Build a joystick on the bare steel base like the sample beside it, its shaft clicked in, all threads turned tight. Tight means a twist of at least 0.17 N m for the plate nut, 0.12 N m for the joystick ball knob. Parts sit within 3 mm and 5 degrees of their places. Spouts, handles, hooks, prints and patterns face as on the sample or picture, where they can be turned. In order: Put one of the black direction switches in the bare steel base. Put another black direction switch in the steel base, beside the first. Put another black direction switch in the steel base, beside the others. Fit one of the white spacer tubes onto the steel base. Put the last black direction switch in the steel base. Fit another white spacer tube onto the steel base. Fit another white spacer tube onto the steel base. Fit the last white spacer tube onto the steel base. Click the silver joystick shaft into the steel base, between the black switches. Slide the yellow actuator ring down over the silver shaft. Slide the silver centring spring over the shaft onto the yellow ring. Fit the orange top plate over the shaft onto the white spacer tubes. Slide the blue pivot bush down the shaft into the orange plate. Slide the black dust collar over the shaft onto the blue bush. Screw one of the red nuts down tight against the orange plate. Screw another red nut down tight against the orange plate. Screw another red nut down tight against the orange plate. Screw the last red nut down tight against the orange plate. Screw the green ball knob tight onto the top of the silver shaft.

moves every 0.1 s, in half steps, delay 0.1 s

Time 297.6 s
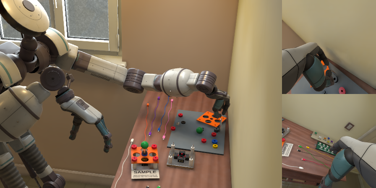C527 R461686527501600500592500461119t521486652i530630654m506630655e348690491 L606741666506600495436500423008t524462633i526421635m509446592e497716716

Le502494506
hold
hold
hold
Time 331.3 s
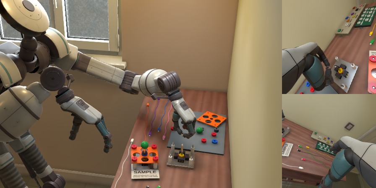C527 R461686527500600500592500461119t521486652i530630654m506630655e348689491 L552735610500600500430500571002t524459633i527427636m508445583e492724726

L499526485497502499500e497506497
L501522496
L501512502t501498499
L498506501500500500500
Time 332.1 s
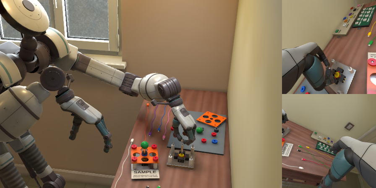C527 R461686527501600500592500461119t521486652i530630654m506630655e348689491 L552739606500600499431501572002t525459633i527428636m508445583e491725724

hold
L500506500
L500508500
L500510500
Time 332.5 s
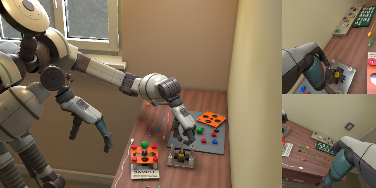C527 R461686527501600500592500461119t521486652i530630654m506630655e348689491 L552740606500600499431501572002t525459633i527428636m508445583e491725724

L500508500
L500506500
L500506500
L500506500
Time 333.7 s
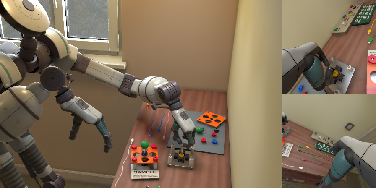C527 R461686527501600500592500461119t521486652i530630654m506630655e348689491 L552744606500600499430501572002t525459633i527428635m508445583e490727724

L500510500
L500512500
L500512500
L500514500
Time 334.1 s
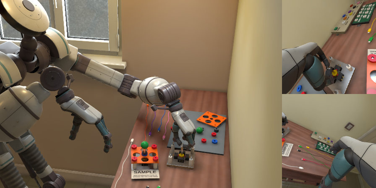C527 R461686527501600500592500461119t521486652i530630654m506630655e348689491 L552746606500600499430501572002t525459633i527428635m508445583e490728724

L500514500
L500512500
L500512500
L500512500
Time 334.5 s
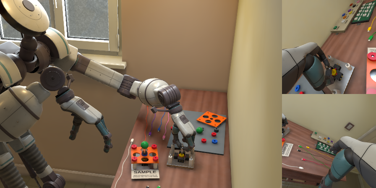C527 R461686527501600500592500461119t521486652i530630654m506630655e348689491 L552748606500600499430501572002t525459633i527428635m508445583e489729725

L500514500
L500512500
L500512500
L500512500
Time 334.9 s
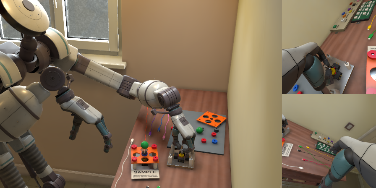C527 R461686527501600500592500461119t521486652i530630654m506630655e348689491 L552751606500600499430501572002t525459633i527428635m508445583e488730725

L500512500
L500512500
L500512500
L500514500
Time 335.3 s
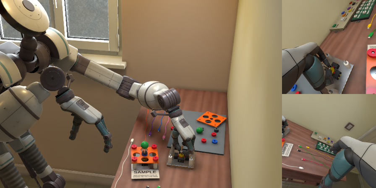C527 R461686527501600500592500461119t521486652i530630654m506630655e348689491 L552753606500600499430501572002t525459633i527428635m508445583e488731725

L500512500
L500512500
L500508500
L500506500
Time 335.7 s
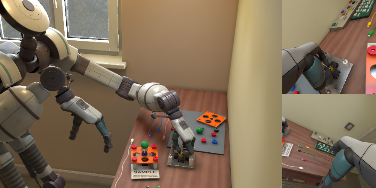C527 R461686527501600500592500461119t521486652i530630654m506630655e348689491 L552756606500600499430501572002t525459633i527428635m508445583e487732725

L500504500
L500506500
L500506500
L500506500
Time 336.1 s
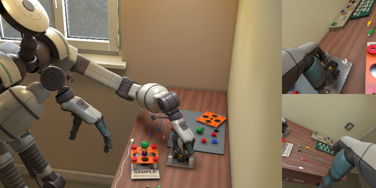C527 R461686527501600500592500461119t521486652i530630654m506630655e348689491 L552757606500600499430501572002t525459633i527428635m508445583e487732725

hold
L500500500
hold
hold
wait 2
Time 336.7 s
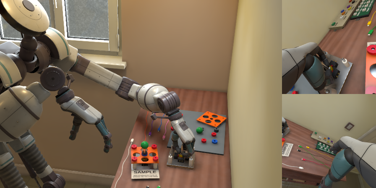C527 R461686527501600500592500461119t521486652i530630654m506630655e348689491 L552757606500600499430501572002t524459633i527428635m508445583e487732725

hold
Li500502500
Lt500499500i500501500
Lt500501500i500499500
hold
Lt500501500
Lt500501500i500499500
Lt500503500i499497500
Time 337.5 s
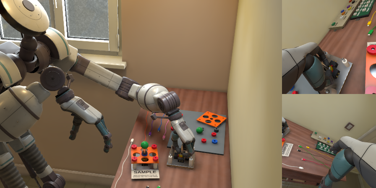C527 R461686527501600500592500461119t521486652i530630654m506630655e348689491 L552757606500600499430501572004t524461634i527427635m508445583e487732725

Lt500504500i499496500
hold
Lt500501500m500500502
Lt500499500i500499500m500500504
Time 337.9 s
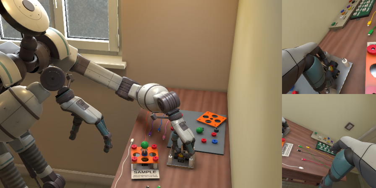C527 R461686527501600500592500461119t521486652i530630654m506630655e348689491 L552757606500600499430501572009t524464633i526423635m508445583e487732725

L500492500
L500480500t500498500m500500505
L501464502m500500505
L502452506m500500505
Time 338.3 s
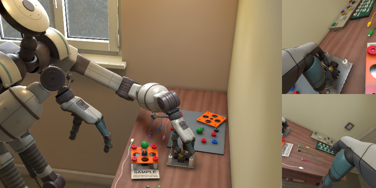C527 R461686527501600500592500461119t521486652i530630654m506630655e348689491 L552755606500600499430501572008t524463633i526422635m508446587e487732725

L511448519
L521450535499498503500m500500502
L533460558497496503500
L542472577495496504500t500502500i500498500
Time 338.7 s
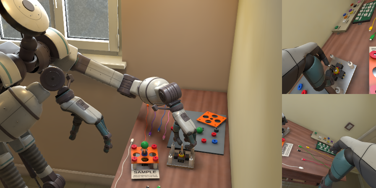C527 R461686527501600500592500461119t521486652i530630654m506630655e348689491 L554746609500600499430501572007t524462633i526422635m508446592e489728727

L552486594495496504500t500505500i499495500
L557494603494496506500t500509501i499491500
L560498606494496506500t500510501i499490500e489482565
L560502604493496505500i499493500e488480562
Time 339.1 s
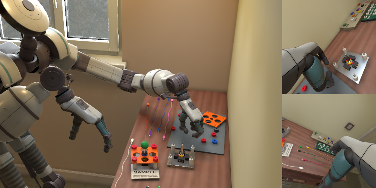C527 R461686527501600500592500461119t521486652i530630654m506630655e348689491 L563742627498600495428501570014t524466634i526418635m508446593e488725738

L559504607495494504500t500504499
L559508607495494504500
L558510605496494506500
L560508604496496506500
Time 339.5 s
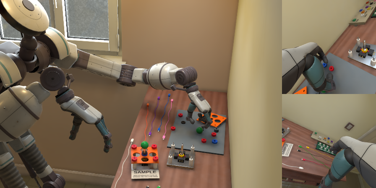C527 R461686527501600500592500461119t521486652i530630654m506630655e348689491 L575742648494599491426502567024t524473633i525411635m508446593e485722749

L560510604495496504500
L558512605495496504500
L557516603495494504500
L557514601495494504500
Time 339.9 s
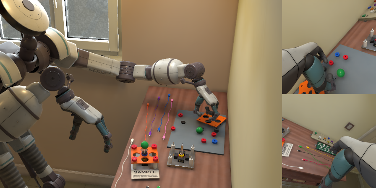C527 R461686527501600500592500461119t521486652i530630654m506630655e348689491 L587745668491599488424501565025t524473633i525411635m508446593e484719756

L551518590497496503500
L542520578497496503500
L532524556
L523528541499498503500
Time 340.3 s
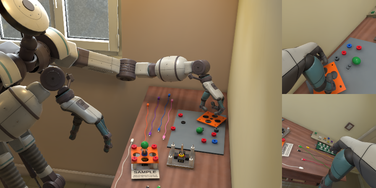C527 R461686527501600500592499461119t521486652i530630654m506630655e348689491 L597748687488598484422501563025t524473633i525411635m508446593e484717757

L511528519e501500502
L505524507e497502503
L500514500
hold
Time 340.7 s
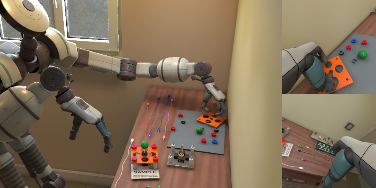C527 R461686527500600500592500461119t521486652i530630654m506630655e348690491 L601754692487598483422500562025t524473633i525411635m508446593e484717757

hold
hold
hold
L502508499
L504514499
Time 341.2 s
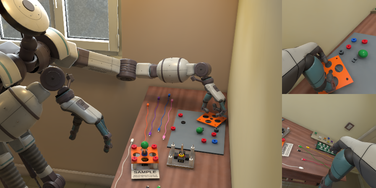C527 R461686527501600500592500461119t521486652i530630654m506630655e348689491 L601754692487598483422500562025t524473633i525411635m508446593e484717757

L502522499
L502524499
L500526500
L500522500
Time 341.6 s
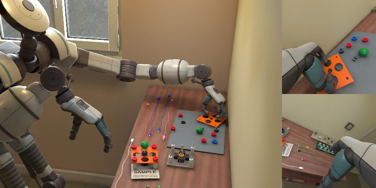C527 R461686527501600500592500461119t521486652i530630654m506630655e348689491 L601758692487598483422500562025t524473633i525411635m508446593e484718756

L498518501
L500512500
L500506500
hold
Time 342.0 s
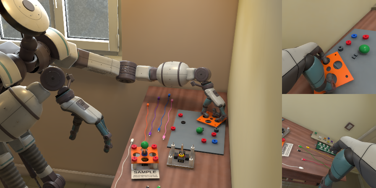C527 R461686527501600500592500461119t521486652i530630654m506630655e348689491 L601761692487598483422500562025t524473633i525411635m508446593e484720755

Lt500498500i500502500
Lt500495500i501505500
L500500500500498500500
Lt500496500i501505500
Lt500497500i499500500
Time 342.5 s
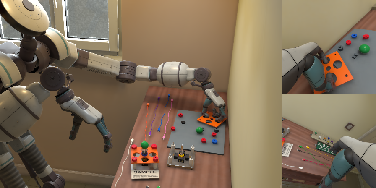C527 R461686527501600500592500461119t521486652i530630654m506630655e348689491 L601761692487598483421500562020t524471633i525414635m508446593e484720755

L500502500i500499500
Lt500501500i500501500
Lt500500499i501505499m500500498
Lm500500496
Lt500498499i501505499
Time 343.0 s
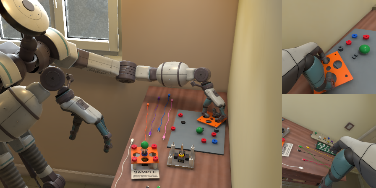C527 R461686527501600500592500461119t521486652i530630654m506630655e348689491 L601761692487598483421500561018t524469633i526416635m508446592e483720756

Lt500497499m500500496
Lm500500496
Li500504499
hold
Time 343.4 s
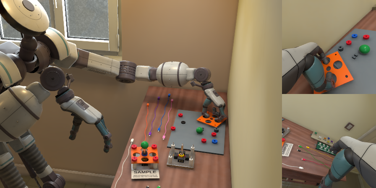C527 R461686527501600500592500461119t521486652i530630654m506630655e348689491 L601761692487598483421500561017t525469633i526417635m508446587e483720756

L502498499
L500488500
L499476496
L494462489t500497499m500500499
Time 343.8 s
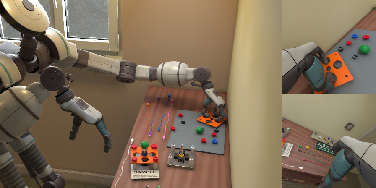C527 R461686527501600500592500461119t521486652i530630654m506630655e348689491 L601761692487598483421500561017t525469633i526417635m508446585e484720756

L484458474500496500500i501506498m500499497
L474462456500492500500t500498499i501504499m500500496
L463468437500490500500m500499497
L455470420500488500500
